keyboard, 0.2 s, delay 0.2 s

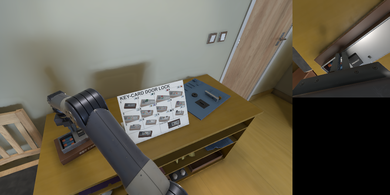R -413 644 494, 0 100 0, 96 0 27, 8. Base. Camera 734, 0 64 77, 100 0 0

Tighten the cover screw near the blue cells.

> d1 e7 x2
